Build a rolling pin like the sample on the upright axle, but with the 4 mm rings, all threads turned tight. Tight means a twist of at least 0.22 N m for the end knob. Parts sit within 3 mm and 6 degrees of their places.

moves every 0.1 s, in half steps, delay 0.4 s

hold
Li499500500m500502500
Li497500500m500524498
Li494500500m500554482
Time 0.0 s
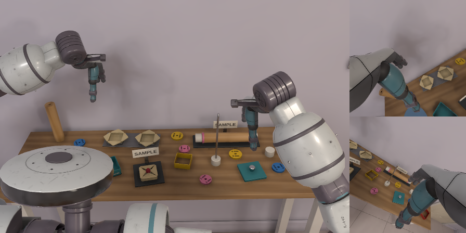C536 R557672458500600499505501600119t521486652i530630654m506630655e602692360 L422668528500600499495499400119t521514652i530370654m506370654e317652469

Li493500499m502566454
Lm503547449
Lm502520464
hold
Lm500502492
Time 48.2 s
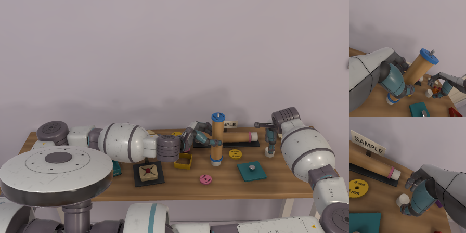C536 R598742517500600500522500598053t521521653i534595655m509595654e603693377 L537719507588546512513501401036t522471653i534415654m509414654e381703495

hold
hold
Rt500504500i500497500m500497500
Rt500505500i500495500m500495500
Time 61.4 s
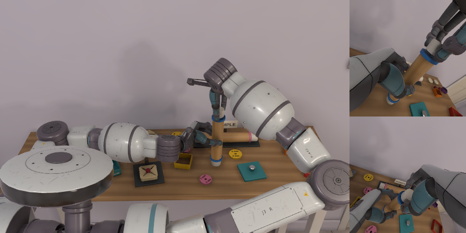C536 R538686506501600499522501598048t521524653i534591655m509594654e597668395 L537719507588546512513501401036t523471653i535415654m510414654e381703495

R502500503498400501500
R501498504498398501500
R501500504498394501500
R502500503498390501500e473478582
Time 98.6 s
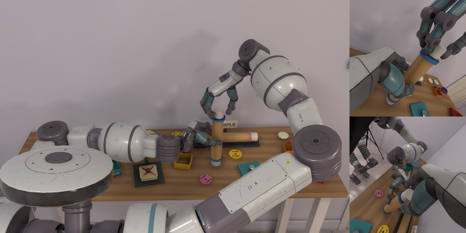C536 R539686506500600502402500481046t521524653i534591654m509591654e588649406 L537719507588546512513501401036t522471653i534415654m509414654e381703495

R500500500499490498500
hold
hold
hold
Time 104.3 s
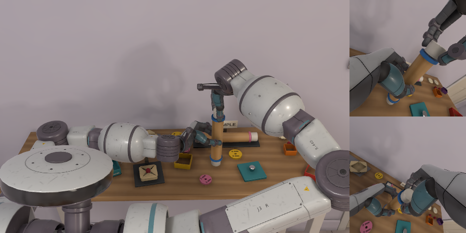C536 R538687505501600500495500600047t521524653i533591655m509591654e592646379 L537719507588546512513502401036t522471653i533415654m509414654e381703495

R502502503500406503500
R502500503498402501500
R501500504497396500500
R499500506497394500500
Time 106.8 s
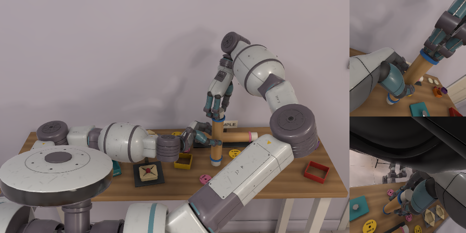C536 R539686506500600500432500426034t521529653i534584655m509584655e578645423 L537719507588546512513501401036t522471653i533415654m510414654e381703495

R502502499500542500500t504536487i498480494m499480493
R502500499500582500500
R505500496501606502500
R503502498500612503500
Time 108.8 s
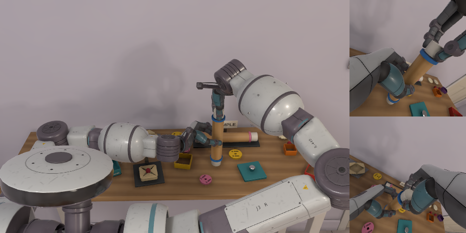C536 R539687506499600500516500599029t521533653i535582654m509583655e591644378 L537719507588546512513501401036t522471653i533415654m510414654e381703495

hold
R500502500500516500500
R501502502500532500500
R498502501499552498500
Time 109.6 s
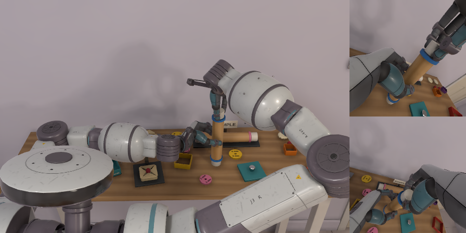C536 R539687506500600500539500592030t520533653i534582654m509583655e586635379 L537719507588546512512501401036t522471653i534415654m510414654e381703495

hold
hold
hold
Rt505519495i498491497m499490496 Lt501481496i499510498m499510497
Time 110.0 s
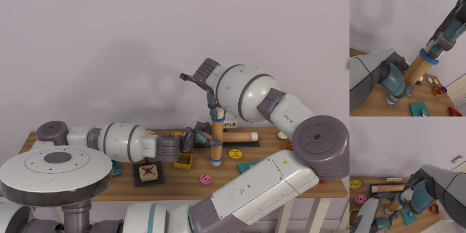C536 R538687506500600500560500580030t520533653i534582654m509583655e579624382 L537719507588546511512501401036t521471653i534415654m510414655e381703495

Rt499500500i500499500m500499500 Lt500499500i500501500m500501500
Rt500499500i500501500m500501500 Lt500501500i500499500m500499500
hold
R500502500500502500500t501500500i500501500m500501500 Lt500500499i500499500m500499500
Ri500501500m500501500 Lm500499500
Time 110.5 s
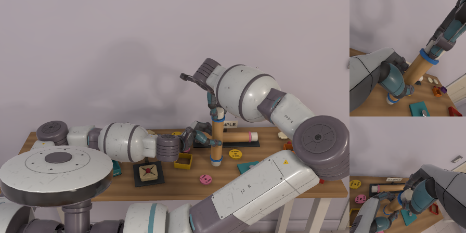C536 R538687506500600500560500580030t520532653i534582654m509583655e579624382 L537719507588546511512501401037t521471653i534415654m510414655e381703495

Rt501496500i500505500m500504500 Lt500504500i499495500m500495500
Rt501492500i499509500m500508500 Lt500507500i500492500m500493500
Rt501490500i499512500m500510500 Lt500510500i500489500m499491500
Rt501491500i499510500m500509499 Lt500509500i500489500m499490500
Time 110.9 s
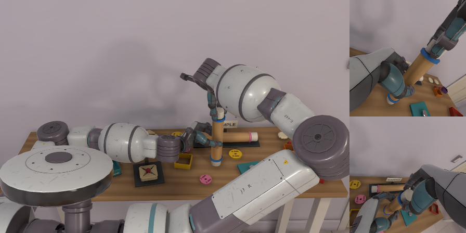C536 R538687506500600500561500579035t519530653i535584655m509585655e578624382 L537720507588546512513501401042t522474653i534413655m510412655e381703495

Rt501495500i500505500 Lt500507501i500492500m499492500
hold
Lt500501500
hold
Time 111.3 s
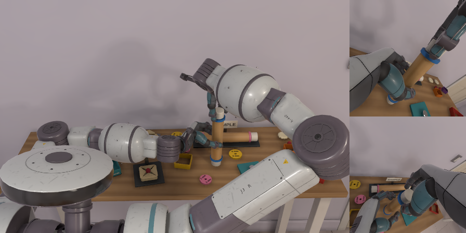C536 R539687506500600500561500579053t521521653i534595655m509595655e578624382 L537720507588546512513501401059t521482653i534403655m510403655e382703495

R500490500 L489500498
R500472500 L472496496
R500450500 L451494494e456496500
R500436497 L440490492e443492500
R514432495 L431488491e434490498
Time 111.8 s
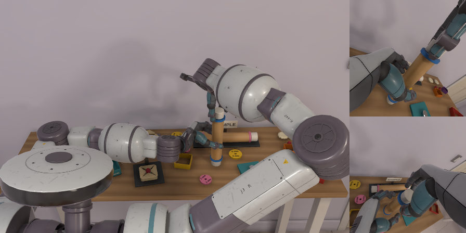C536 R539687506500600500561500579060t521518653i534598655m509598654e578624382 L537720507588546512513501401069t521487653i534397655m509397655e382703495

R533434488 L430486489e430492496
R559446482 L429476490e429484495
R577456476 L429464490e430476492
R579468477 L434458491e434470491
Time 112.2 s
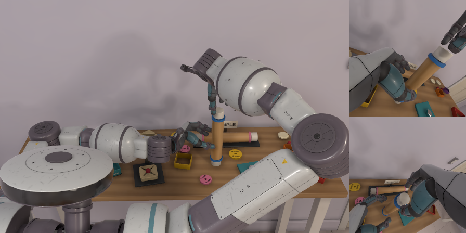C536 R539677506500600500561500579060t521518653i534598655m509598654e577622381 L527718506588546512513501401069t521487653i534397655m509397655e374703495

R565474480 L447460492e447470492
R542486486 L465472496e468478494
R519494496 L484486499
L496496501
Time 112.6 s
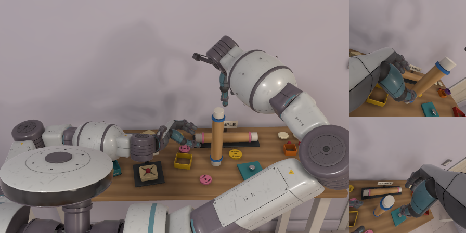C536 R551666502499600501561500579060t521518653i534598655m509598654e580625375 L513713504588546512513501401069t521487653i534397655m509397655e360700494

hold
hold
hold
hold
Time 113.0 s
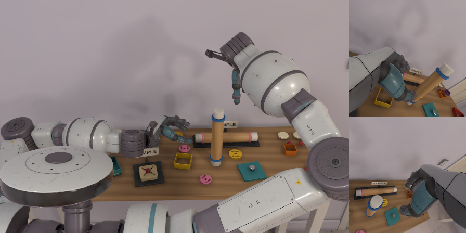C536 R558663500500600500561500579060t521518653i534598655m509598654e583629371 L507708503588546512513501401069t521487653i534397655m509397655e352696492

R499500498
R499498498
hold
hold
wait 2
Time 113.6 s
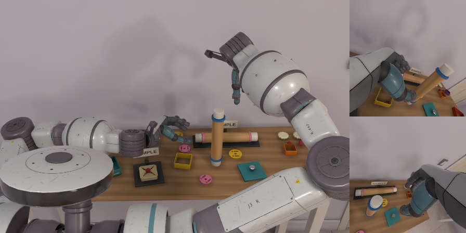C536 R558664500500600500561500579060t521518653i534598655m509598654e583629371 L507708503588546512513501401069t521487653i534397655m509397655e352696492

hold
hold
hold
hold
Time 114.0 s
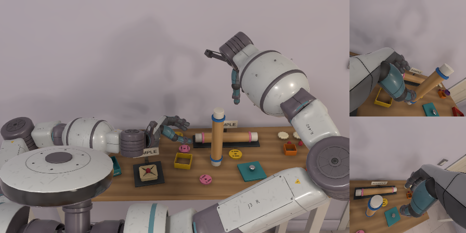C536 R558663500500600500561500579060t521518653i534598655m509598654e583629371 L507708503588546512513501401069t521487653i534397655m509397655e352696492

hold
hold
hold
hold
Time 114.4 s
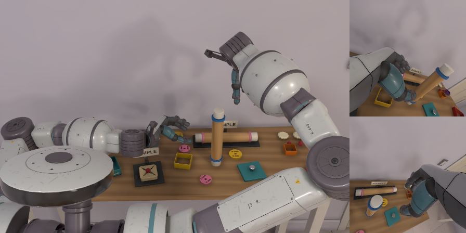C536 R558663500500600500561500579060t521518653i534598655m509598654e583629371 L507708503588546512513501401069t521487653i534397655m509397655e352696492

hold
hold
hold
hold
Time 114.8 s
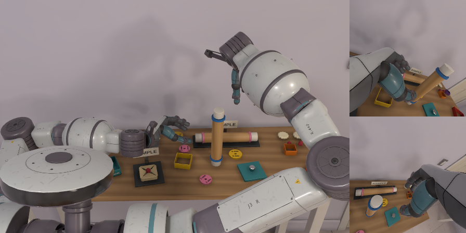C536 R558663500500600500561500579060t521518653i534598655m509598654e583629371 L507708503588546512513501401069t521487653i534397655m509397655e352696492

done
